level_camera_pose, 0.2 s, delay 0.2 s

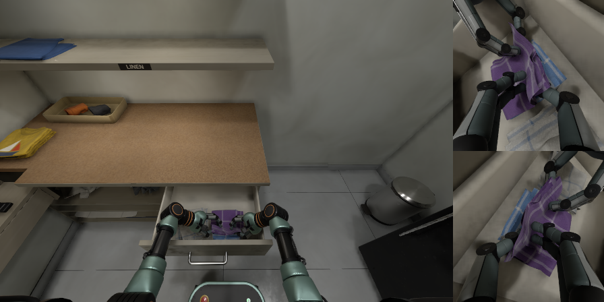R 40 824 257, -62 78 2, -49 -40 77, 7, tips 0 -12 145, 12 12 146, -12 12 146. L -43 824 267, 72 70 2, -43 46 -78, 5, tips 0 11 145, 12 -12 146, -12 -11 146. Base. Head 0 48. Camera 1465, 0 74 67, 100 0 0
R510706314438578502451460577007t500500500i500500500m500500500 L489706317572570502457546422005t500500500i500500500m500500500 B500500500 E500500

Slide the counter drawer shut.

R511706315438579501451460577032t500487501i500512500m500513501 L489706317572570502458546422033t500515501i500486501m500487500
